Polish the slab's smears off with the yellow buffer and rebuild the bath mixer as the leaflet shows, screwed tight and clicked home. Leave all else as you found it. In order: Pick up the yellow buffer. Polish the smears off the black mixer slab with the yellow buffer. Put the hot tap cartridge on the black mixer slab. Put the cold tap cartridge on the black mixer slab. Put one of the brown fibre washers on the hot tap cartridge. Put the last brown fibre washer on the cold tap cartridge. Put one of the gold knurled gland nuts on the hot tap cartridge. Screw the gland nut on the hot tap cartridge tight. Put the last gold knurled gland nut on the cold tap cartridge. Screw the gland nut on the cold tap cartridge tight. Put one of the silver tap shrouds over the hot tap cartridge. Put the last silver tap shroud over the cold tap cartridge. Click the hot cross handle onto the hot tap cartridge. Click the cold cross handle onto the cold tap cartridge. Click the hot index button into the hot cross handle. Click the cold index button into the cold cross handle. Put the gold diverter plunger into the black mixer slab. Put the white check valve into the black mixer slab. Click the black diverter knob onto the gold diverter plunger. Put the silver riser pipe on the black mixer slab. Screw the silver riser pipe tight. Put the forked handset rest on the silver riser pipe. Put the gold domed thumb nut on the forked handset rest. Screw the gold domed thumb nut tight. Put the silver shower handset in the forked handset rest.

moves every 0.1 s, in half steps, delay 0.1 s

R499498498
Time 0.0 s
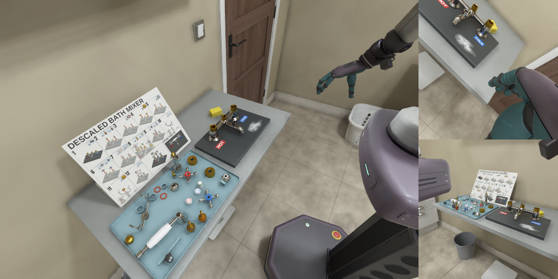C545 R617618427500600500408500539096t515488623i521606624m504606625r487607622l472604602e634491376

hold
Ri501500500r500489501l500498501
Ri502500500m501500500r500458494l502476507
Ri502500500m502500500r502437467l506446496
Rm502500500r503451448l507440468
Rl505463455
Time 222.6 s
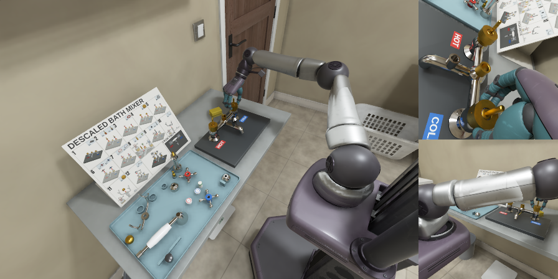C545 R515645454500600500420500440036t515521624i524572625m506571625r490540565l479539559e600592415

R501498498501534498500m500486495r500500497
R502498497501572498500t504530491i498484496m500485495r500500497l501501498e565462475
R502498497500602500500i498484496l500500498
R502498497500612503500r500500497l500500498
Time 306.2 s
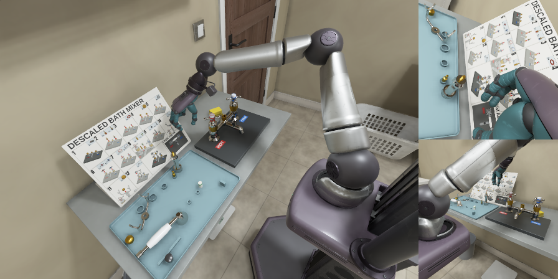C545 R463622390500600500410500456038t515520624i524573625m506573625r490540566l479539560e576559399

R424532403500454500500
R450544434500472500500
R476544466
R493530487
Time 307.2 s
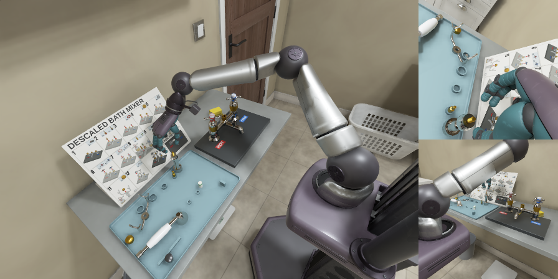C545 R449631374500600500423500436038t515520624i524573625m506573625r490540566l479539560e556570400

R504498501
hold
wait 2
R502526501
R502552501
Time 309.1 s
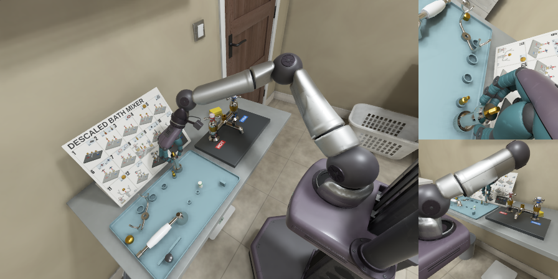C545 R450647374500600500424500435028t515525624i524568626m506568625r490540566l479539560e554577403

Rt500504500i500494500m500495500
Rt500504499i499498499m500498499
Rt501513497i499495498m500496498r500500498l500500498
Rt502521494i498492497m499492496r500500497
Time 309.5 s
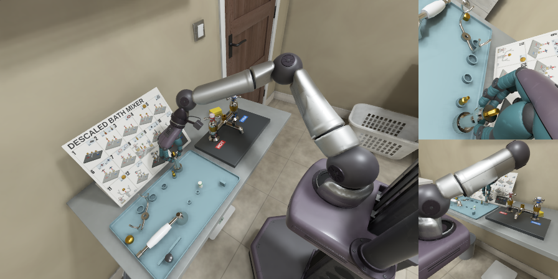C545 R450647374500600500424500435025t515526624i524565626m506566626r490540566l479539560e554577403

Rt502521493i498490497m499491496r500500497l501500497
R506496499t502521494i498488497m500489496r500500497
R522484502r500500497l501501498
R539474502r500500497l500500498
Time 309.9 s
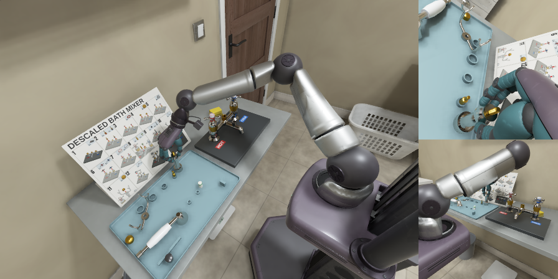C545 R450647375500600500424500435023t515528624i524565626m506565625r490540562l479539556e555577403

R547476501t502521493r500500497l500500498
R543490500
R527508501m499490496r500501497l500501498e523504510
R513518500
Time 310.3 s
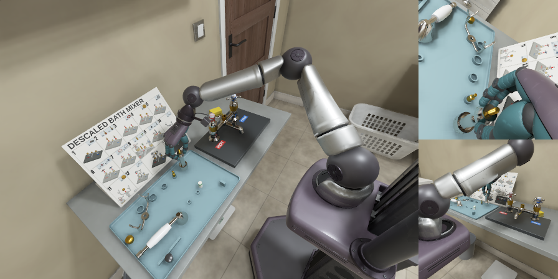C545 R457645375500600500424500435022t515528624i524565626m507565625r490540559l479540554e561573404

R506516499
Rr500501499l500501498
hold
hold
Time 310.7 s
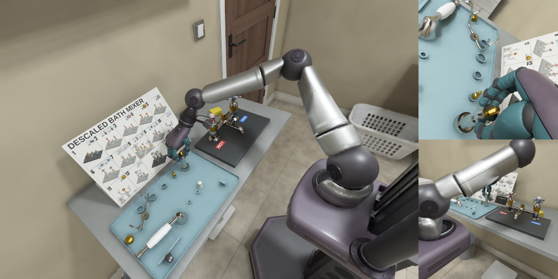C545 R458647375500600500424500435022t515528624i524565626m506565625r490541557l478541551e562575405

Rr499501499
hold
R502498501t501511497i499494498m500495498
Rt500500501i500499500m500499500r501499501
Rt500498500i500502500m500502500
Rt500497500i500504500m500504500
Rt500494499i500509499m500508499r500499502l500499501
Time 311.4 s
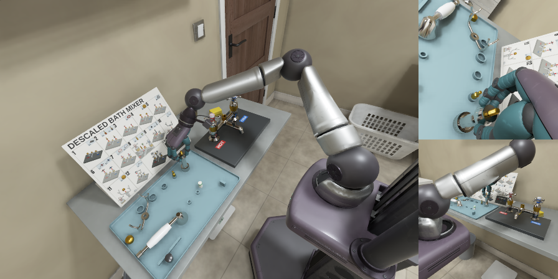C545 R458647375500600500424500435026t515525625i524566626m506566626r491541557l478542551e562575405

Rm500507500r500498503l501497503
Rt500497500i500504500m500503500r499499505l501498505
hold
Rt500501500i500499500l500500502
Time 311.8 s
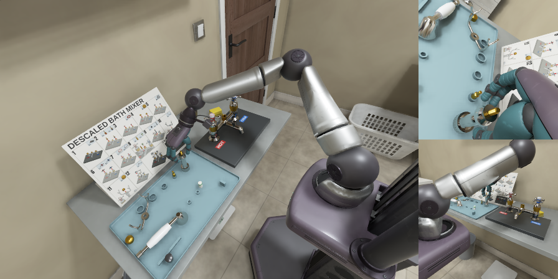C545 R458647375500600500424500435039t515520624i524574625m506574625r491539560l479539554e562575405

Rr500500502l500500502
Rr500500502
Rr500500502l500500502
Rr500500502l500500502
Rr500500502
R501492498
R501466498
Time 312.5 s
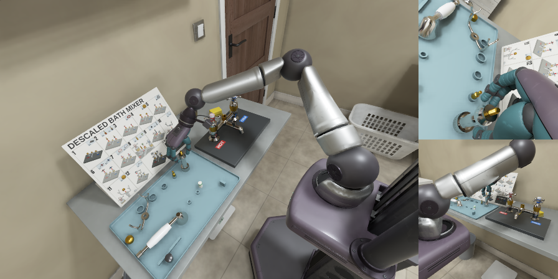C545 R458647375500600500424500435037t515521624i524573625m506573625r490540565l478539559e562575405

R501436498500502500500t500504500i500496500m500495500l501500501
R495414491500516500500
R485414481500532500500t500504500i500496500m500495500
R469438468500552500500t500503500i500496500m500496500
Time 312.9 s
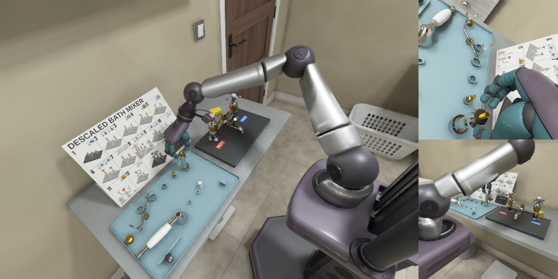C545 R457639375500600500422500437031t515524624i524570625m506569625r490540566l479539560e563570403

R461476459500568500500t500503500i500496500
R457528457500576500500t500503500
R459566461500576503500m500498500
R471580472500554503500t501509498i499496499m500495498r500501498l500500498
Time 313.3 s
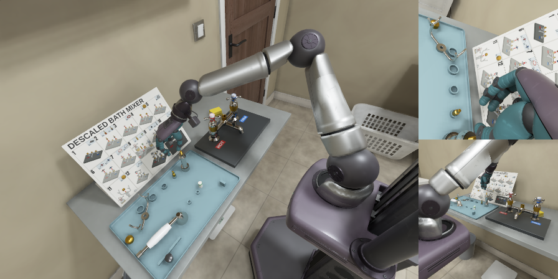C545 R451633369501600500405501468024t515527624i524565625m506565625r490540566l479539560e560555390

R484574485t500503500i499499500m500498500r500501500l500500499
R496550495t501509498i499495499m500496499r500500498l500500498
Rt499496501i500502501m500503501r500500501l500500501
hold
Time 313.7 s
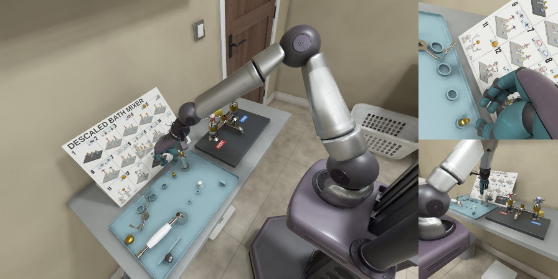C545 R447646365500600500400500491014t516533623i523563625m506562625r490540565l479539558e551550379

hold
hold
R503524500
R501552498e475520506
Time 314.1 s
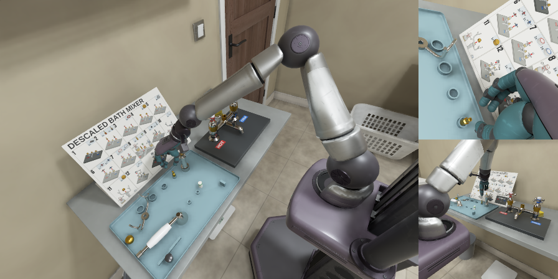C545 R447647365500600500400500491021t515529624i523565626m506565625r490540566l479539559e551550379

R501574498e465526506
R501576498e462526503
R503562500e468520498
R503544500e476516499
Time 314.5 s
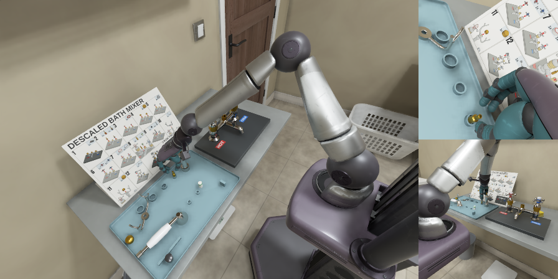C545 R447657365500600500400500491021t515529624i523565626m506565625r490540566l479539559e546554380

R504524501e486510499
Re494504501
hold
R502498501
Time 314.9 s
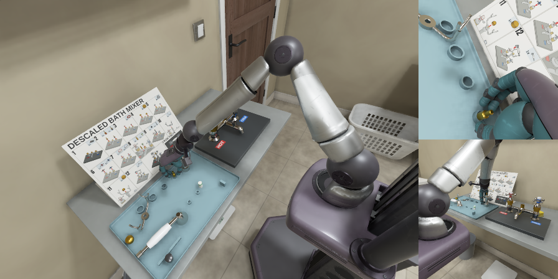C545 R447663365500600500400500490021t515529624i523565626m506565625r490540566l479539559e543556380

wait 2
Rt500505500i500494500m500495500
hold
Rt500505500i500494499m500495500
Rt500504500i500494499m500495500
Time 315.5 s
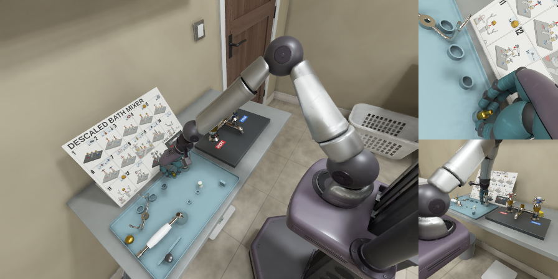C545 R447663365500600500400500490014t515532624i523561626m506561625r490540566l479539559e543556380

Rt500504500i500495500m500495500
Rt500504500i500496500m500495500
Rt500499500i500501500m500495500
Rt501504499i500498499m500499499
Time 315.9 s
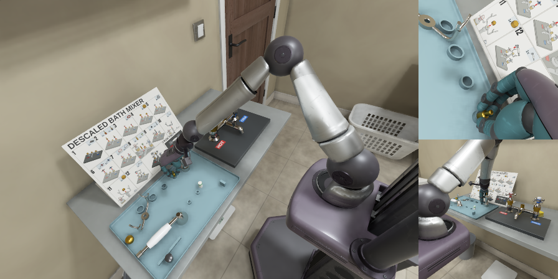C545 R447663365500600500400500491006t515535625i524556626m506556626r490540566l479539559e543556380

Rt501508497i499496499m500498498r500500497l500500498
Rt500507498i500497499m500500499l501500497
R503492500m500498499r500500497
R503478500i499497499m500497499r500500497l501500497
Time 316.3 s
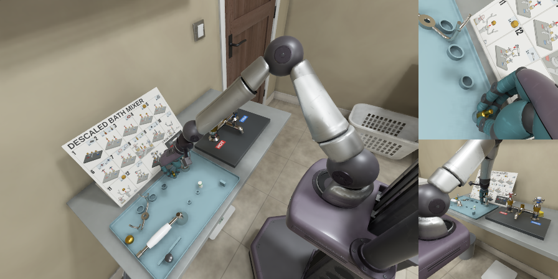C545 R447663365500600500400500491005t515536624i524556626m506556625r490540564l479539558e543556380

R503454500l500501498
R503428500r500501498
R505400504r500501498l500501499
R511370509l500501499
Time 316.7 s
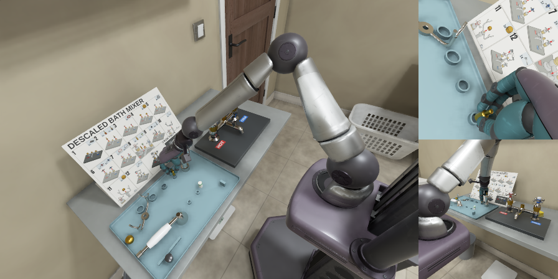C545 R447657365500600500400500491005t515536624i524556626m506556625r490541561l479540555e546554380

R529362525i500496499e582464508
R554370547500500500500e600466514
R582396574t501506498r500501499l500500499e614476523
R603424592t501507498m500496498e623484527
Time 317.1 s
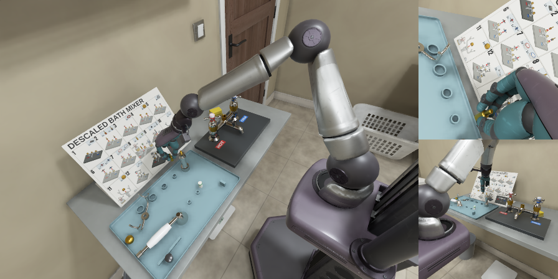C545 R451636369500600500400500491004t515536624i524555626m506556625r490541559l479541554e559547380

R614446601r499501498e624494530
R619460608l500500499e624502530
R621470609e620512528
R622480610
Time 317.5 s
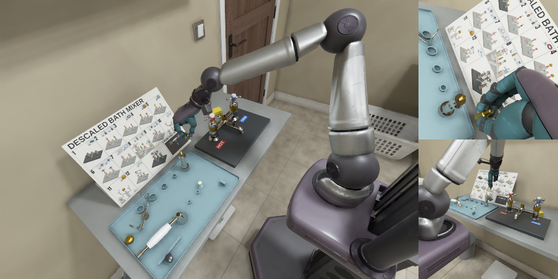C545 R468625385500600500400500491004t515537624i524555626m507555625r490542558l478541553e580545385

R622490610
R621498612
R619506610
R619512610
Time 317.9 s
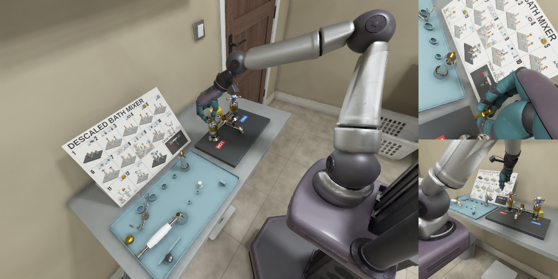C545 R489622404499600500400499491004t515536624i524555626m507555625r489542557l478541552e599549388

R614524604e584550519
R603542592e571554522
R578560568e552550525
R546570538i498496498e528540522
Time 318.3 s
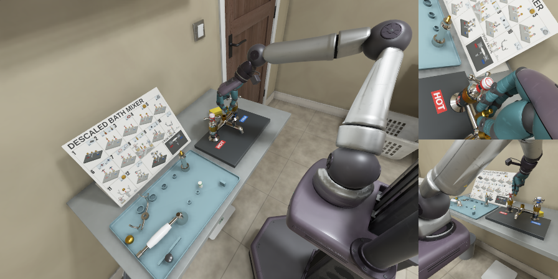C545 R508626422499600500400499491004t515536624i524555626m507555625r489542557l478541552e614557392

R519560515
R506538502
hold
hold
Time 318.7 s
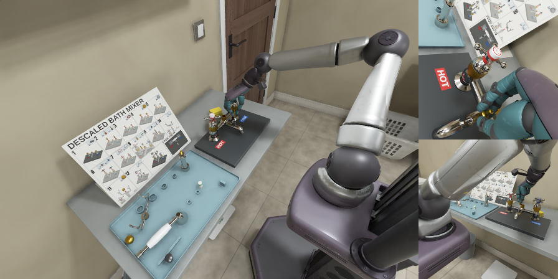C545 R514636427500600500400500491004t515536624i523555625m507555625r489542557l478541552e617562395

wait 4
R500498497
hold
hold
R500514497499500502500
R502530497498500503500
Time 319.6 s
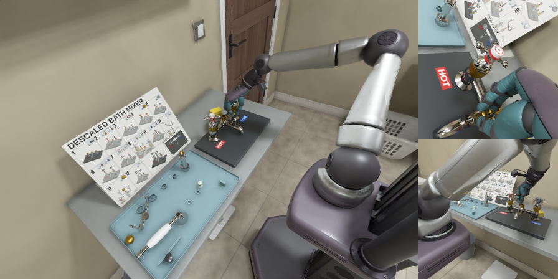C545 R514637427500600500400500491004t515536624i523555625m507555625r489542557l478541552e617562395

R502536497
R502530497
R501522498
R500518497
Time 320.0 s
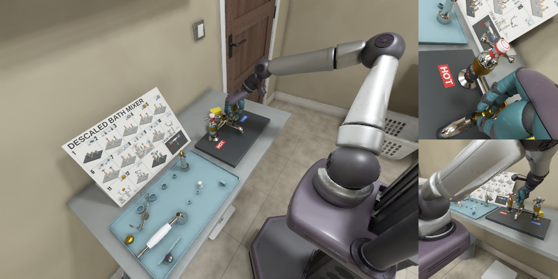C545 R514642427499600499400498491004t515536624i523555625m506555625r489542557l478541552e618565397

hold
hold
hold
hold
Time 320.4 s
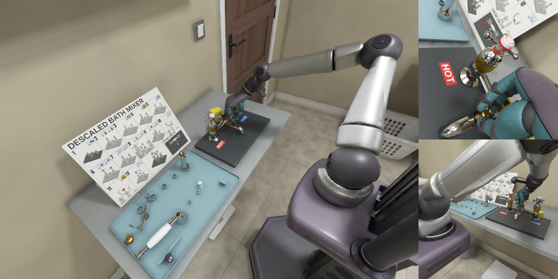C545 R514644427499600499400498491004t515536624i523555625m506555625r489542557l478541552e617566398

R501504498
R501508498t500505499i500497499m500498499
R501508498t500502500i500499500m500499500
Rt500499500i500501500m500501500
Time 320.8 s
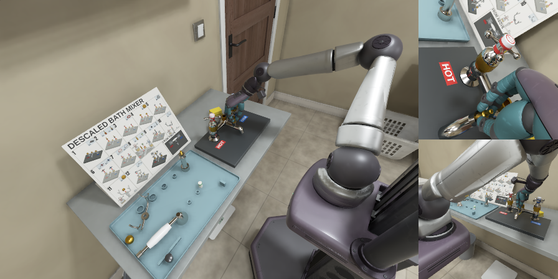C545 R514645427499600499400498491004t515536624i524555625m507555625r489542557l478541552e617566398

Rt500497500i500503500m500503500
Rt500495500i500505500m500505500
Rt500494500i500507500m500507500r500498503l501499502
Rt500497500r501497504l501498503
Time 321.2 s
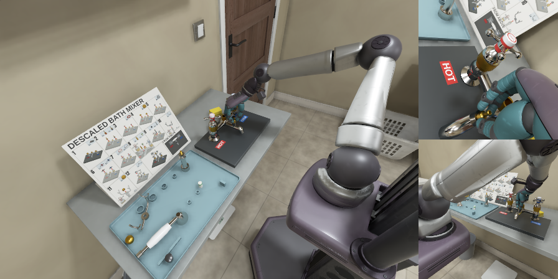C545 R514646427498600499400498491011t515533624i524558625m507558625r489542557l478541552e617567398

Ri500503500r500499506l501499505
hold
Rr500501503l500500503
Rr500500502
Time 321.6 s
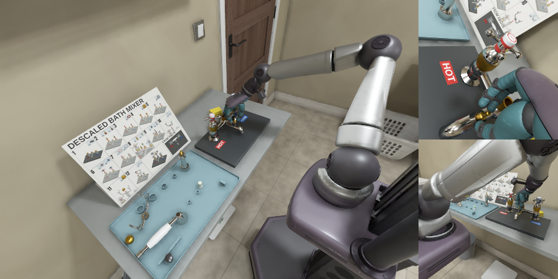C545 R514646427498600499400498491019t515530624i524563625m507564625r490540563l479539557e617567398

Rr500500502l500500502
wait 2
R500468497
R499434494t500497500i500503500m500503500
R492404478500506500500
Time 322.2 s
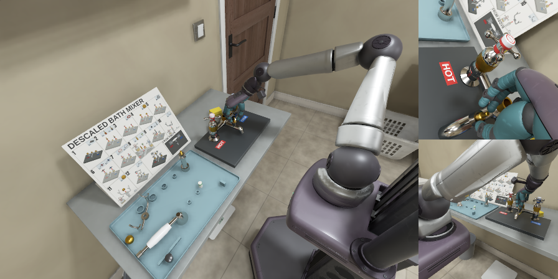C545 R514643427499600499400498491019t515530624i524564625m507564625r490541566l478539560e617566398

R482398455500514500500
R462426422500532500500
R447464393500550500500
R437498373500562500500
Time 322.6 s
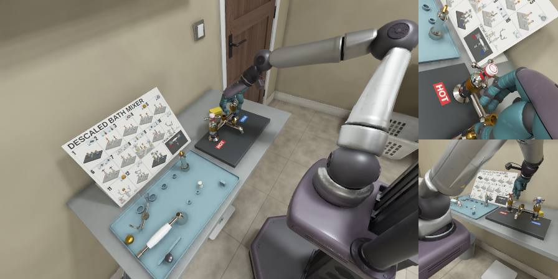C545 R510629419498600499400498502025t515527624i524566625m507567625r490541566l478539560e616555389

R435516366500564500500
R442520382500558500500e376402350
R452518402500548500500e393434371
R460512418500540500500e414460395
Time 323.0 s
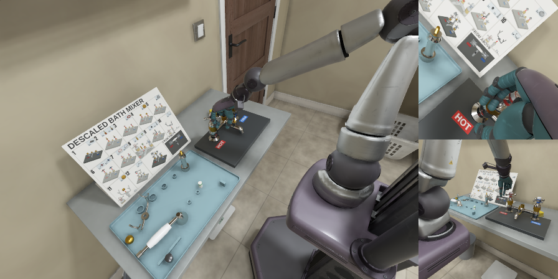C545 R499631398499600499407499536025t515527624i524566625m507567625r490541566l478539560e598534365

R463512423500536500500e429474415
R463512423500536500500e442484435
R462512425500536500500e452492458
R462512425500536500500e456498476
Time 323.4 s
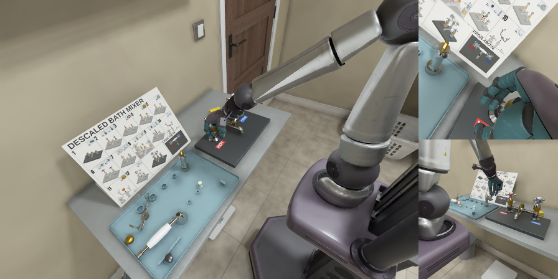C545 R492634385500600500417500556025t515527624i524566625m507567625r490541566l478539560e584528349

R456516413500542500500e448504495
R447520396502550501500e429512513
R438524381502558501500
R434526376502564501500
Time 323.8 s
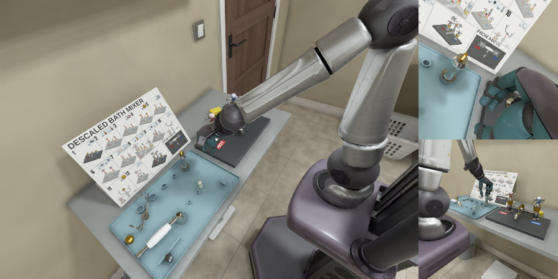C545 R485637369501600500433501575025t515527624i524566625m507567625r490541566l478539560e575529347

R445534394502554501500
R465548427500534500500
R484546462
R497530485499504502500
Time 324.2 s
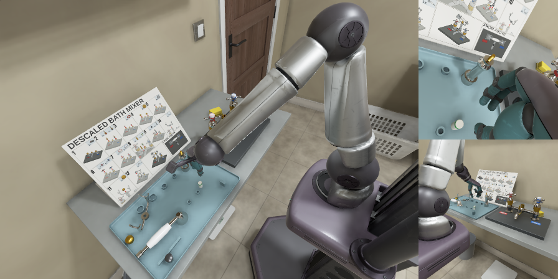C545 R475643353500600500457500590025t515527624i524566625m507567625r490541566l478539560e556535351

hold
hold
R503500500
hold
R502504501
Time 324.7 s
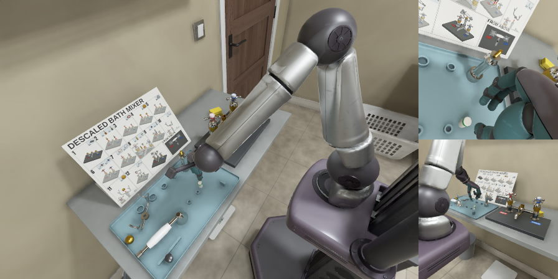C545 R475646352500600500457500590025t515527624i524566625m507567625r490541566l478539560e552536352

R503524502
R505550504
R505572504
R503576502e447534517
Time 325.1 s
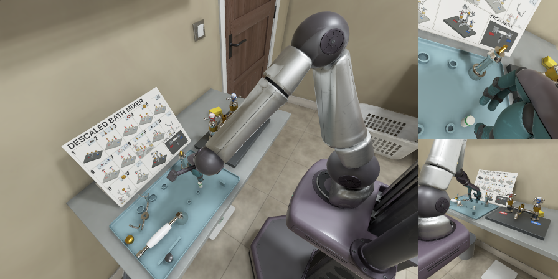C545 R475651352500600500457500590025t515527624i524566625m507567625r490541566l478539560e550538352

R504562501e453530514
R504544501
R504524501
hold
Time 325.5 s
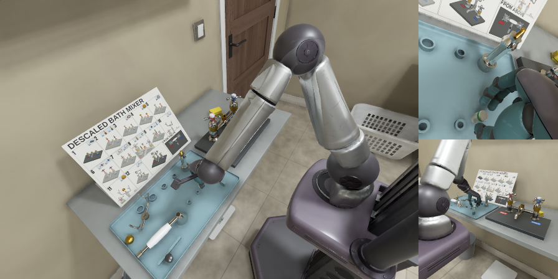C545 R475662353500600500457500590025t515527624i524566625m507567625r490541566l478539560e542543354

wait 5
R503498502
hold
hold
Rt500506500i500495500m500495500
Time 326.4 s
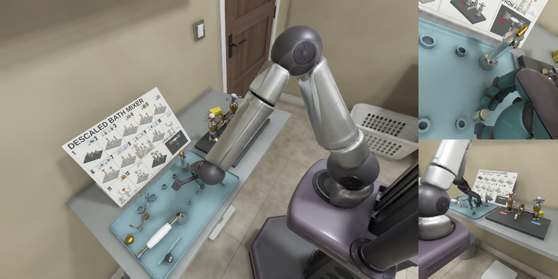C545 R475663353500600500457500590025t515527624i524566625m507567625r490541566l478539560e541543355

hold
Rt500506500i500495500m500495500
Rt500505500i500495500m500495500
Rt500505500i500495500m500495500
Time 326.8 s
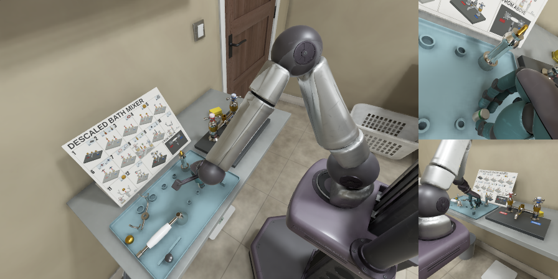C545 R476663353500600500457500590014t515532625i524562625m507562625r490541566l478539560e541543355

Rt500501500m500495500
Rt500503499i499498499m500499499
Rt501508497i499497498m500498498r500500499l501500499
Rt502513496i499495498m499497498r500500497l501500497
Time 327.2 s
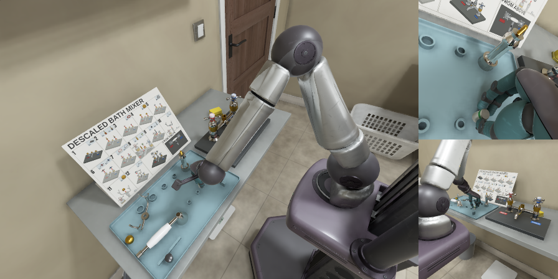C545 R475663353500600500457500590010t515533625i524558626m507558626r490541566l478539560e541543355

Rt501513496i499494498m499495498
R507488511r500500497l501500497
R514466531t501511497i498493498r500500497l501500497
R520440559
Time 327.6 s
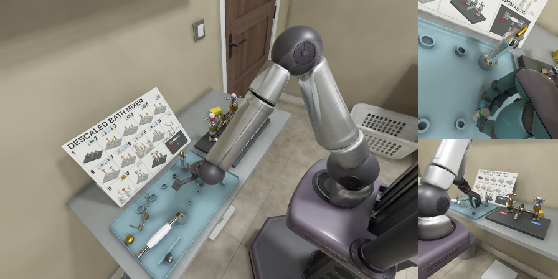C545 R476662353500600500457500590008t515536624i524559625m506558625r490540563l479539557e541543355

R529416583r500500497l500500498
R532402599
R537394605r500501497l500500498
R538392608
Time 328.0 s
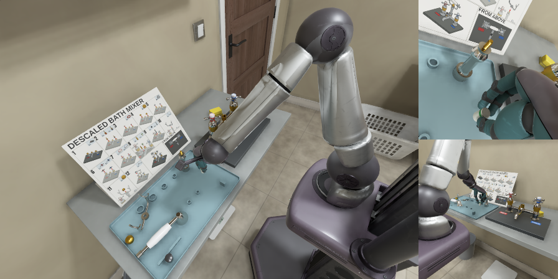C545 R479650365500600500457500590008t515536624i524559626m506558625r490540559l479539554e555536354

R537394609
R539400613r500501498l500501499
R539408619
R543420627e550492491
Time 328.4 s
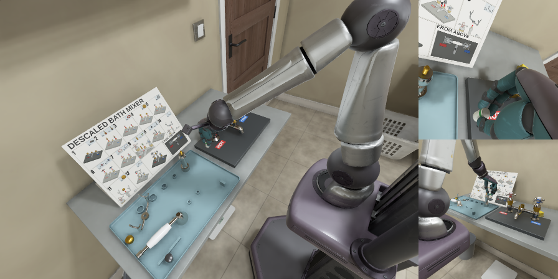C545 R485633384500600500457500590008t515536624i524559626m506558625r490541557l479540552e572530350

R544432633r499501499l500501499
R546446640
R548458644
R548474644
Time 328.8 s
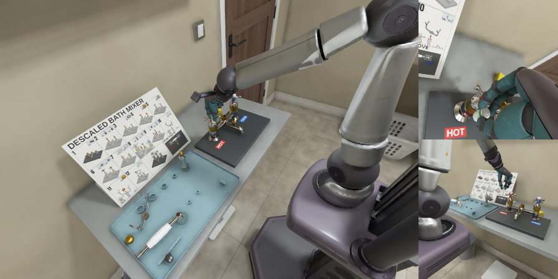C545 R492621406500600500457500590008t515536624i524559626m506558625r490542556l478541551e579529349

R548490641
R541518620
R531556587e494524566
R519582550e485524559
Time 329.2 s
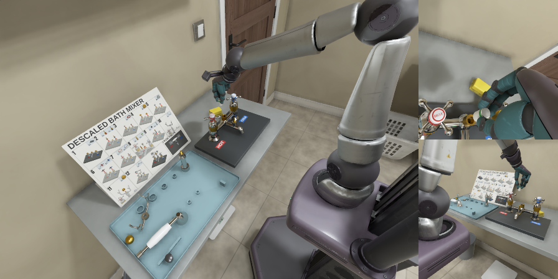C545 R499618429500600499457500590008t515536624i524559626m506558625r490543556l478541551e580531358

R510588520e478520544
R505568504
hold
R501514498
